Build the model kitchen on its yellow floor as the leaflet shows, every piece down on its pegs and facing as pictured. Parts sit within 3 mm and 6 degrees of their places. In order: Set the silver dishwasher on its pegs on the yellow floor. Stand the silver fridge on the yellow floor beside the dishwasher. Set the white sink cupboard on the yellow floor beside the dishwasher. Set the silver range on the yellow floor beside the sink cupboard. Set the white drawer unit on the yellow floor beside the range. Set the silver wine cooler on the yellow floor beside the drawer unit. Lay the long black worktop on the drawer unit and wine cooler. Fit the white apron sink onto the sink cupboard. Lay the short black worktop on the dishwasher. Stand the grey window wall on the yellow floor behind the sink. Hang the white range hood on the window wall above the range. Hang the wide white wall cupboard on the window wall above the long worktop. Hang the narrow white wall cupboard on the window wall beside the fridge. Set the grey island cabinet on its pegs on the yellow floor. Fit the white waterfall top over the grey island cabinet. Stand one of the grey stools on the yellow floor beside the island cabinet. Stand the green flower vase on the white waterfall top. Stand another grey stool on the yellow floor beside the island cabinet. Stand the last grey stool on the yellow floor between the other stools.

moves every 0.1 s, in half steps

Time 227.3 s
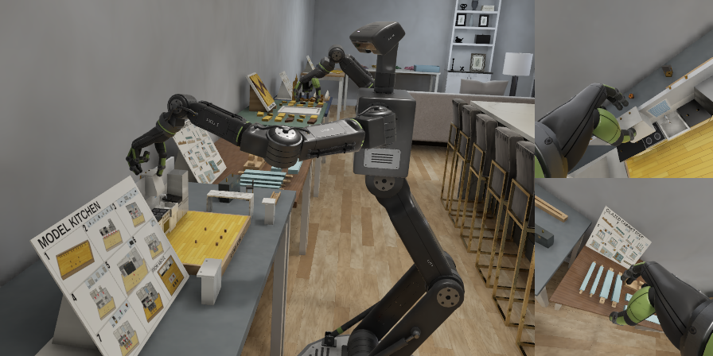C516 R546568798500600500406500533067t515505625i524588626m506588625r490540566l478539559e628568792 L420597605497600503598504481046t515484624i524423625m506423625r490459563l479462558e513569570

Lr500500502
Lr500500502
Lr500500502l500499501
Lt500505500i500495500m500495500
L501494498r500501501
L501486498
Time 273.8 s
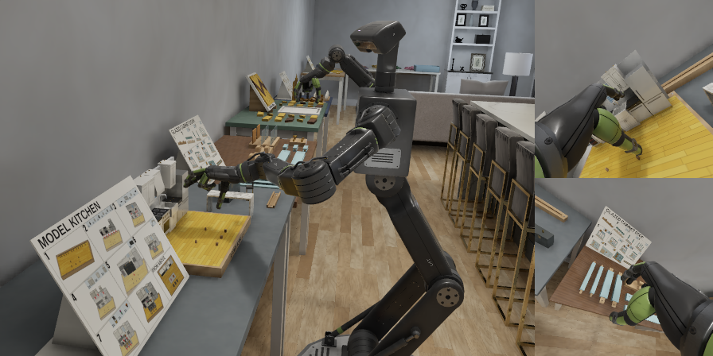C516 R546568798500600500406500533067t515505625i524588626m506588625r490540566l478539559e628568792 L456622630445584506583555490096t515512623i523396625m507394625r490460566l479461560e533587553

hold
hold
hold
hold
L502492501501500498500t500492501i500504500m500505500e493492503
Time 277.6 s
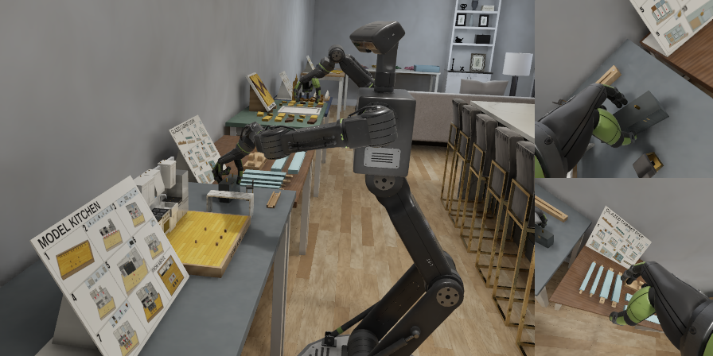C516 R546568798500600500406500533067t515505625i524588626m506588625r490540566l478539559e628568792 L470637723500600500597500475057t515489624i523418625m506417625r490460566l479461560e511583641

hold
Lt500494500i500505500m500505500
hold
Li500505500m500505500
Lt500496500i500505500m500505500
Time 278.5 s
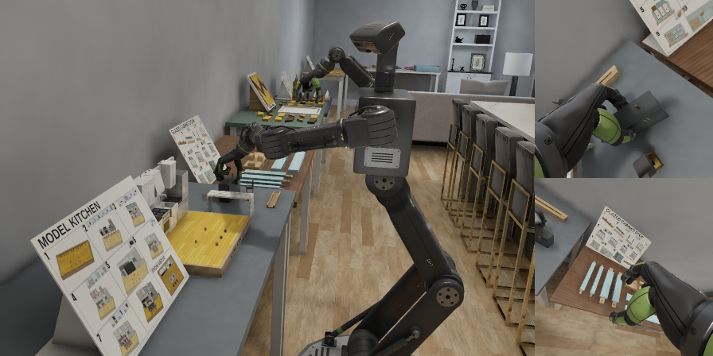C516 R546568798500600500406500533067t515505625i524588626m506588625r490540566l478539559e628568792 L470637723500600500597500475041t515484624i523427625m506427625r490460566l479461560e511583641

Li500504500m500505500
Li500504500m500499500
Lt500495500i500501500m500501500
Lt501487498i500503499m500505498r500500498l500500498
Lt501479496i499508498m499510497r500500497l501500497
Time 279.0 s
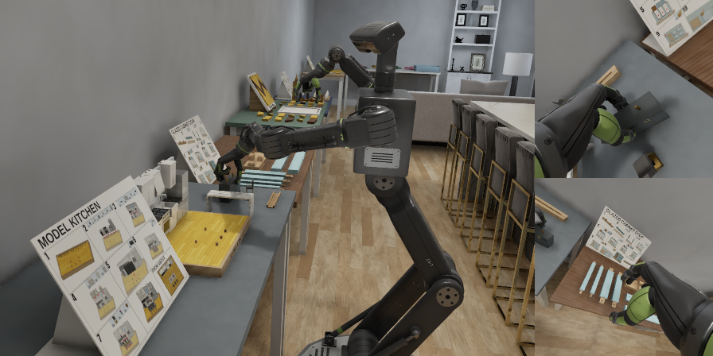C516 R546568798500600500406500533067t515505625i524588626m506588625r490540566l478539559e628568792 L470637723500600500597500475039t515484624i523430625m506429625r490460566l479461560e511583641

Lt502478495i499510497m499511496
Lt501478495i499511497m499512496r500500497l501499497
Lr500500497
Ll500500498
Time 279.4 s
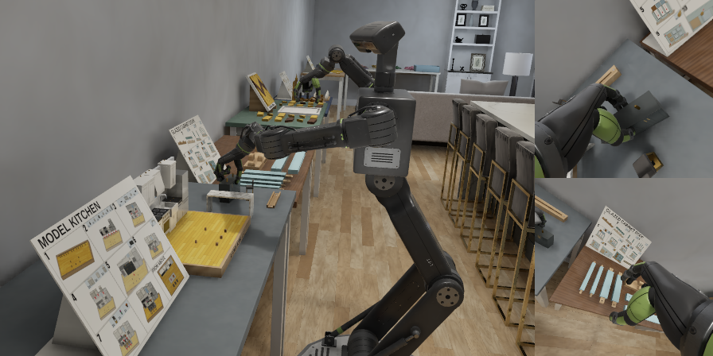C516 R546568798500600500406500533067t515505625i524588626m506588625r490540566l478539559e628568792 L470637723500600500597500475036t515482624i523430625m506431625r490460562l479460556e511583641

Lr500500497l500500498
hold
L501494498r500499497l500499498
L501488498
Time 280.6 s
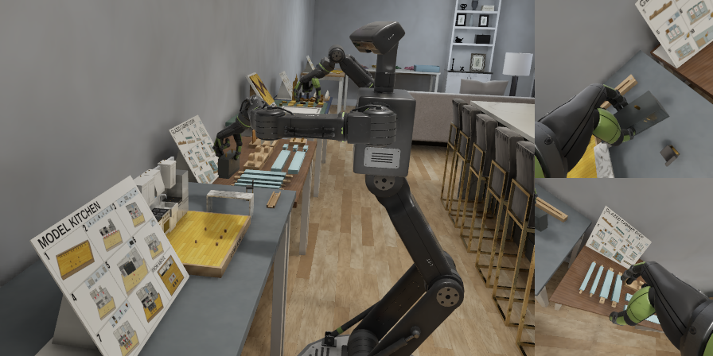C516 R546569798500600500406500533067t515505625i524588626m506588625r490540566l478539559e628568792 L469612717500600500597500476036t515482624i523431625m506431625r490457556l478459551e506567634

L489482397501498498500e477496406
L487496382501498498500e483506391
L488504374e492516389
L488504377500498500500
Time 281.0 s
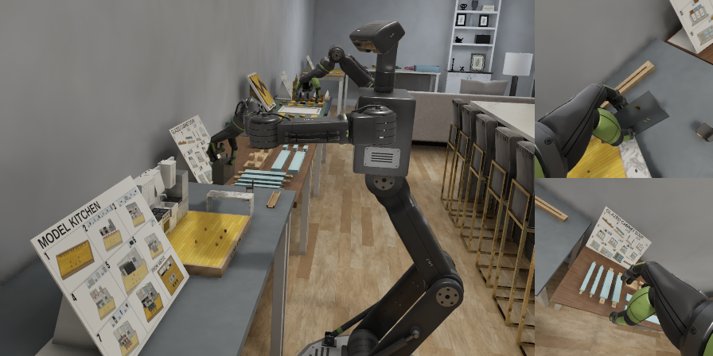C516 R546568797500600500406500533067t515505625i524588626m506588625r490540566l478539559e628568792 L466611689500600501597500477036t515482624i523431625m506431625r490457556l478459551e502568610

L488506377498496499500
L488502377
L488504374500498500500
L488504374500498500500e535500398
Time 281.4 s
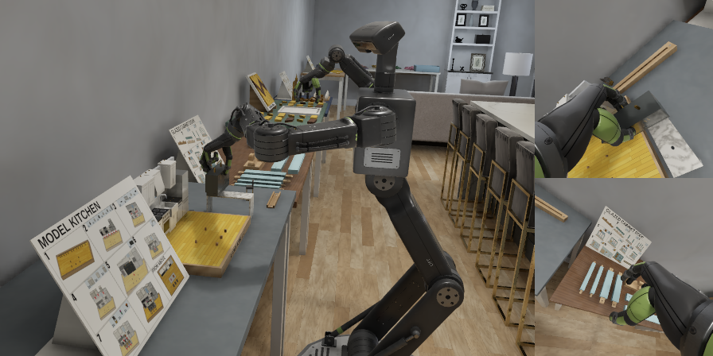C516 R546568798500600500406500533067t515505625i524588626m506588625r490540566l478539559e628568792 L463613663499600500598501479036t515482624i523431625m506431625r490457556l478459551e507571585

L488504374e543496400
L486502376500498500500e549494405
L488504377498496499500
L488504374500496497500
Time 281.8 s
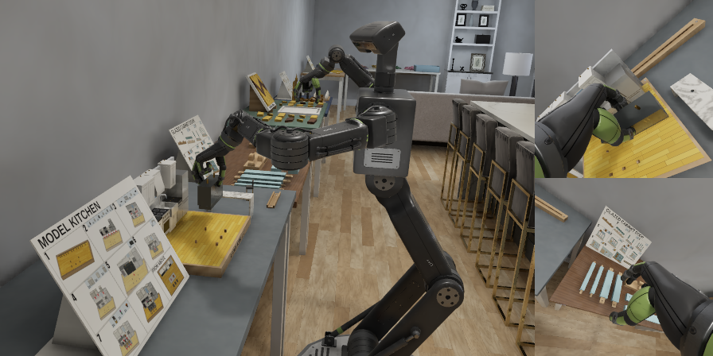C516 R546568798500600500406500533067t515505625i524588626m506588625r490540566l478539559e628568792 L460614635500600500598500481036t515482624i523431625m506431625r490457556l478459551e518570564

L487506379
L487510382500498500500
L490516398
L493528422500498500500
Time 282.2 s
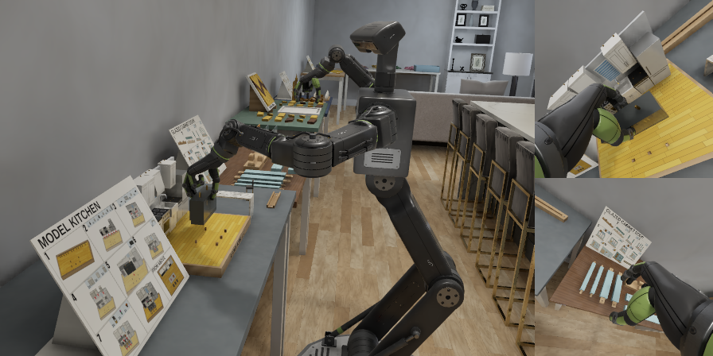C516 R546568797500600500406500533067t515505625i524588626m506588625r490540566l478539559e628568792 L457618612500600500598500483036t515482624i523431625m506431625r490457556l478459551e531570550

L497534449e523498482
L499536473
L500526490499498502500
L501516498
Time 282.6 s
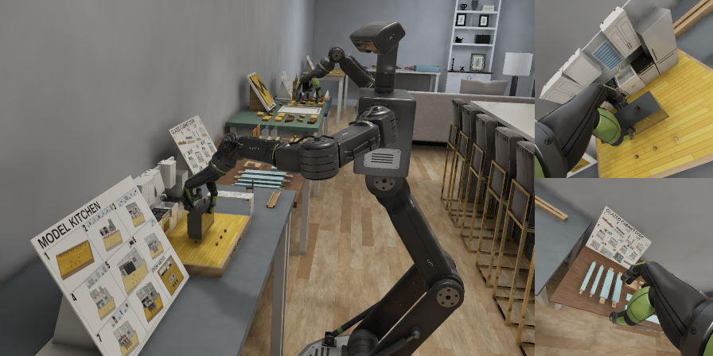C516 R546568797500600500406500533067t515505625i524588626m506588625r490540566l478539559e628568792 L456625606500600500599500484036t515482624i523431625m506431625r490457556l478459551e534571547

L502504501
L503500500
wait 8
L503496500
hold
hold
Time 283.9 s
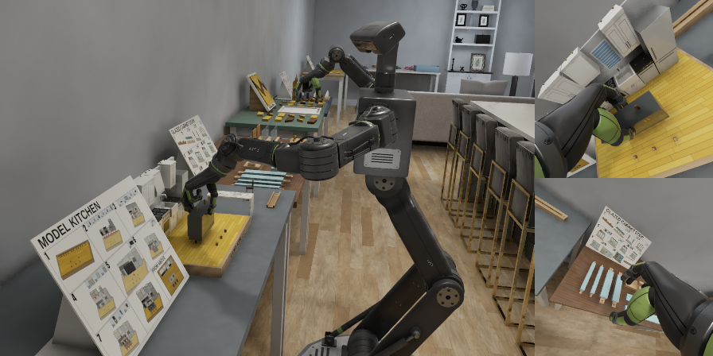C516 R546568797500600500406500533067t515505625i524588626m506588625r490540566l478539559e628568792 L457626607500600500599500484036t515482624i523431625m506431625r490457556l478459551e534571547

L502498501500502500500
hold
L502500501
L500500500500502500500
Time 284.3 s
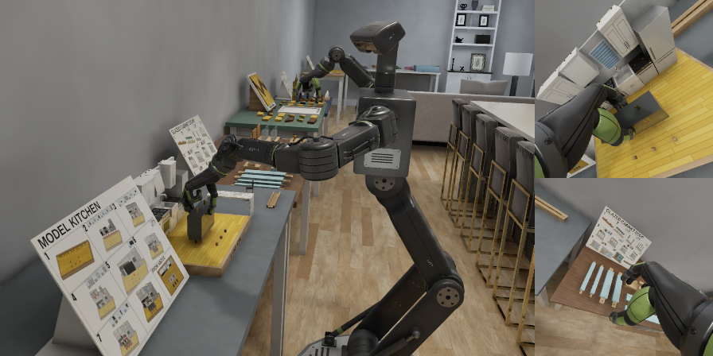C516 R546568797500600500406500533067t515505625i524588626m506588625r490540566l478539559e628568792 L456626607500600500599500483036t515482624i523431625m506431625r490457556l478459551e534571547

L499502502
L500504500
L503506500
L503506500500500500500
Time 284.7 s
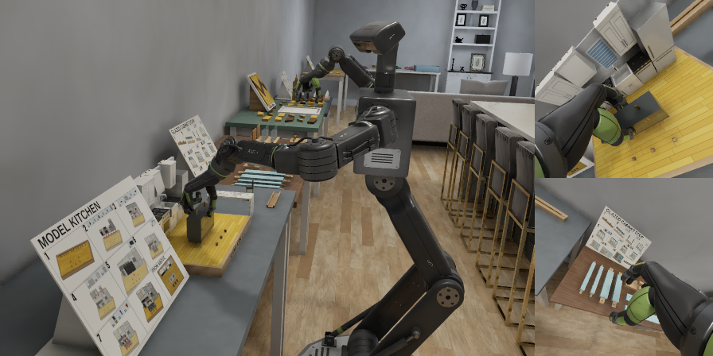C516 R546568797500600500406500533067t515505625i524588626m506588625r490540566l478539559e628568792 L456628607500600500598500482036t515482624i523431625m506431625r490457556l478459551e533572548

L503506500
L501508498
L503510500
L503506500
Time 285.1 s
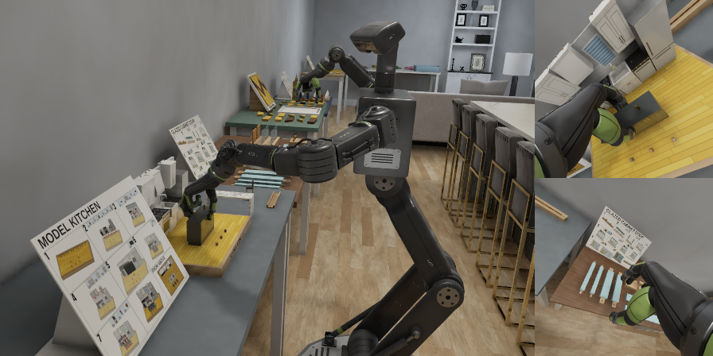C516 R546568797500600500406500533067t515505625i524588626m506588625r490540566l478539559e628568792 L456630607500600500598499482036t515482624i523431625m506431625r490457556l478459551e533573548

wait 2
L503500500t500489498i499506499m500505498
Lt500501500i500501500m500501500
Lt500502500i500498500m500498500
Lt500504500i500496500m500496500
Lt500507500i500489500m500488500r500501502l500501501
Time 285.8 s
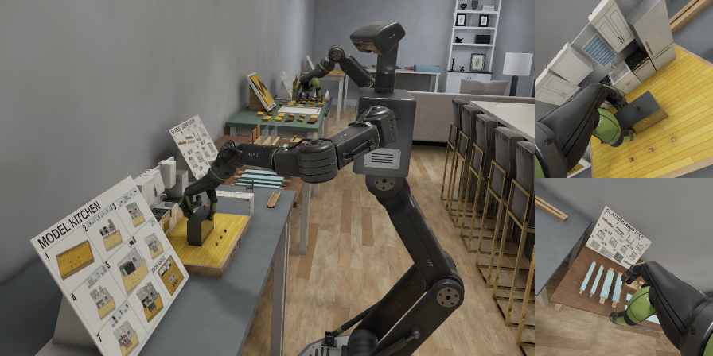C516 R546568797500600500406500533067t515505625i524588626m506588625r490540566l478539559e628568792 L456631607500600500598500482041t515485624i523428625m506428625r490457556l478459551e533573548

L501498498i500489500m500488500r500504503l501502505
Lt500502500i500493500m500493500r500501505l500501504
Lr500501503l500501503
Lr500499505l500500502
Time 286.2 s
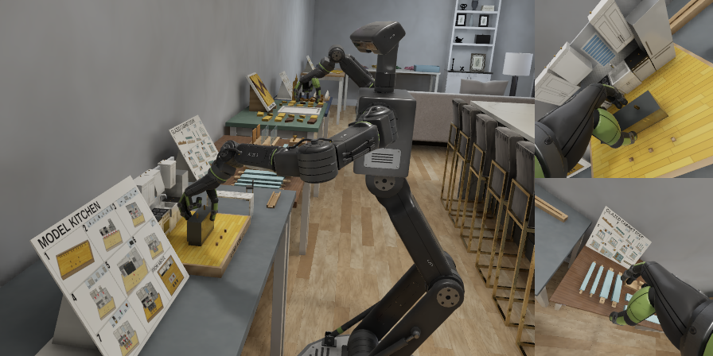C516 R546568797500600500406500533067t515505625i524588626m506588625r490540566l478539559e628568792 L456631607501600500598499482056t515490624i523418625m506418625r490459560l478460555e533573548

Lt500499500r500501505
Ll501500502
Lr500500502
Lr500500501l500500502
L501496498t500509500i500491500m500491500r500500501l500500502
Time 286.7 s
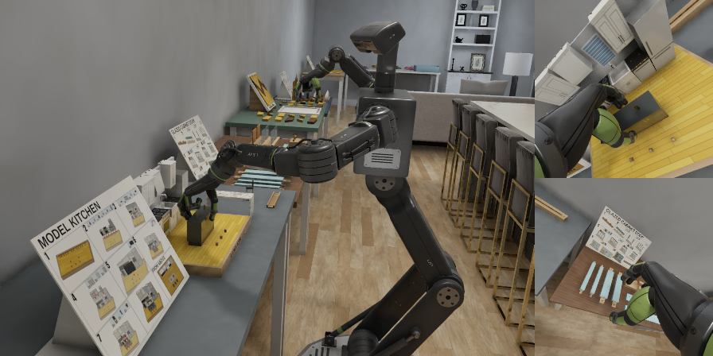C516 R546568797500600500406500533067t515505625i524588626m506588625r490540566l478539559e628568792 L456631607500600500598499482055t515489624i523418625m506418625r490460565l479461557e533573548

L501492498
L501480498
L503466500
L504456505500504500500
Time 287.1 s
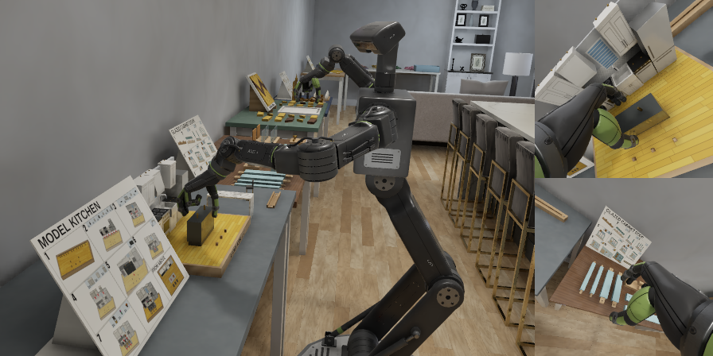C516 R546568797500600500406500533067t515505625i524588626m506588625r490540566l478539559e628568792 L456628607500600500598500482072t515497624i523410625m506409625r490460566l478461559e533572548

L505448513500510500500
L509452528500520500500
L516464547500532500500
L520484563500544500500
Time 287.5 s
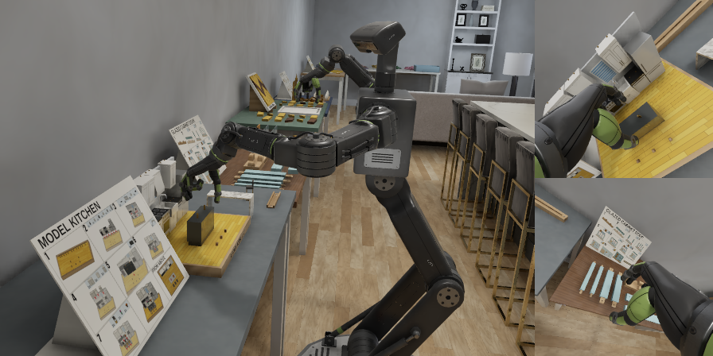C516 R546568797500600500406500533067t515505625i524588626m506588625r490540566l478539559e628568792 L458618612500600499596500471073t515498624i523410625m506409625r490460566l478461559e532569549

L522496576502554501500
L524502585502558501500e474504523
L525506586502558501500e469504530
L524506585503558500500e465506536
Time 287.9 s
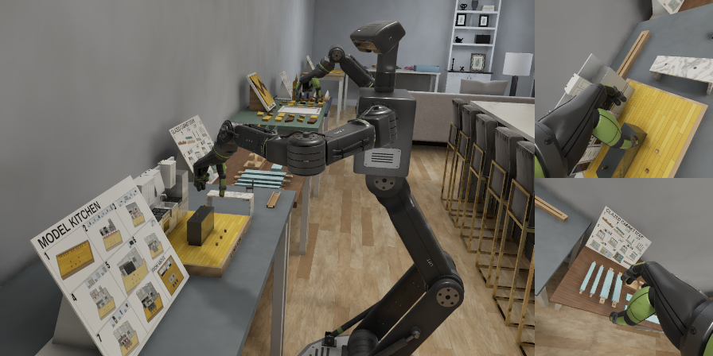C516 R546568798500600500406500533067t515505625i524588626m506588625r490540566l478539559e628568792 L463617632499600500573501431073t515498624i523410625m506409625r490460566l478461559e526570554

L525506586503560500500
L527504584502560501500
L526504582502558501500
L525504583503558500500
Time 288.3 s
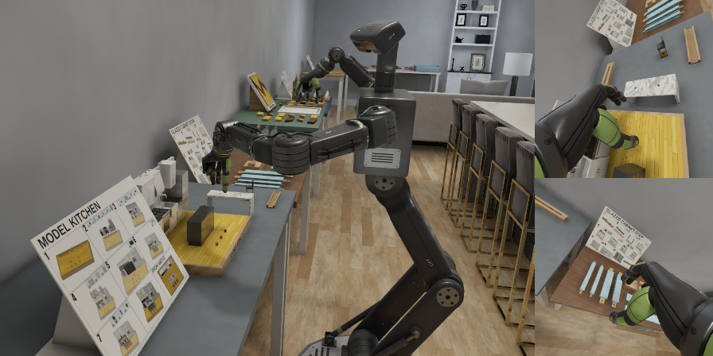C516 R546568798500600500406500533067t515505625i524588626m506588625r490540566l478539559e628568792 L468619649499600501540501408073t515498624i523410625m506409625r490460566l478461559e517573565

L525504583503560500500
L524510578502554501500
L520514565502546501500
L517518549503536500500e479510554
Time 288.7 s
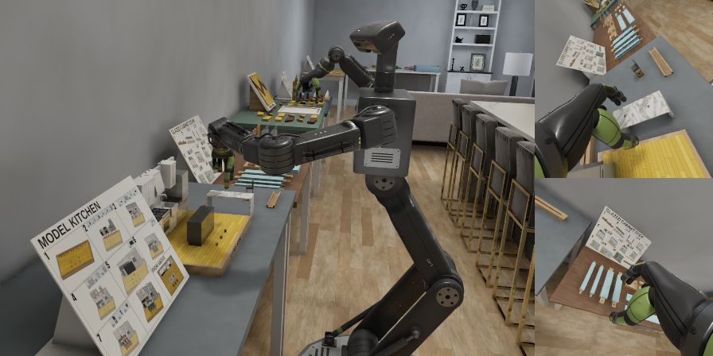C516 R546569798500600500406500533067t515505625i524588626m506588625r490540566l478539559e628568792 L473621669500600502495502400073t515498624i523410625m506409625r490460566l478461559e510577581

L511520530502524501500e489512536
L505516513502512501500e496510519
L503510502
L502506497
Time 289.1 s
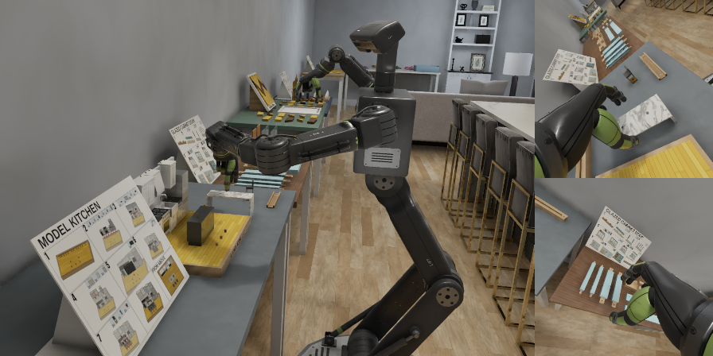C516 R546568798500600500406500533067t515505625i524588626m506588625r490540566l478539559e628568792 L474625673501600503484503401073t515498624i523410625m506409625r490460566l478461559e508579586

hold
L501498498
hold
hold
L501504498t500493500i500506500m500505500
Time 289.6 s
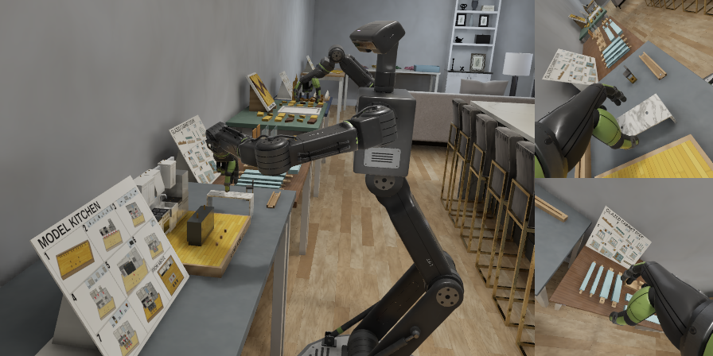C516 R546568798500600500406500533067t515505625i524588626m506588625r490540566l478539559e628568792 L474626673501600503484503401073t515498624i523410625m506409625r490460566l478461559e508579586

L502512497
L504524498i500506500m500505500
L504532498499500502500t500495500i500506500m500505500
L503528500t500495500i500505500m500505500
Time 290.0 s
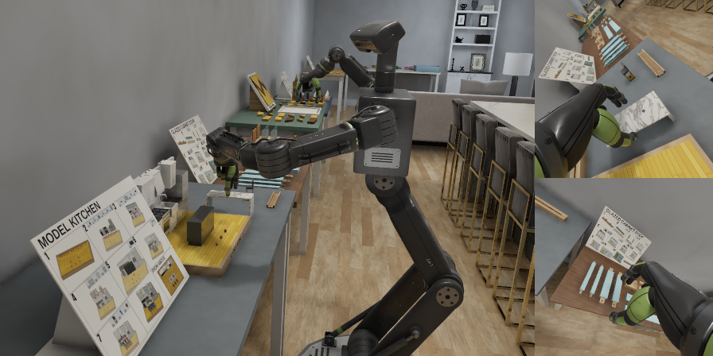C516 R546568798500600500406500533067t515505625i524588626m506588625r490540566l478539559e628568792 L475631673500600503484503401059t515491624i523417625m506415625r490460566l478461559e509582586

L501518498t500495500i500505500m500505500
Lt500501500i500505500m500505500
Lt501500500i501500500m501500500
Lt501491500i500504500m500503500r500500499
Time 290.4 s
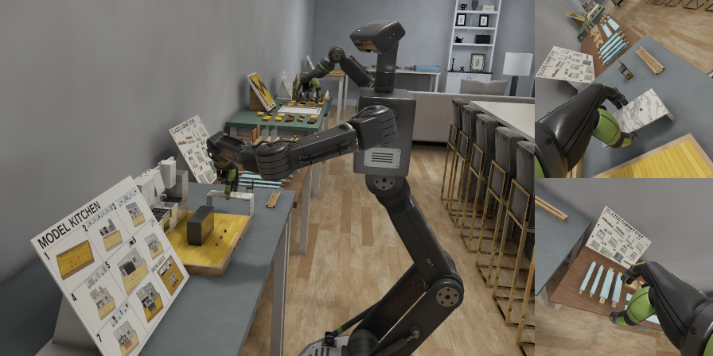C516 R546568798500600500406500533067t515505625i524588626m506588625r490540566l478539559e628568792 L475633674500600503484503401056t515491624i524420625m506420625r490460566l478461559e509583586

Lt501480499i499506500m500505499r500500497l501500498
Lt501475497i499510499m500509498
Li499511499m500510498r500500497l501500497
Li499513498m500512497r500500497
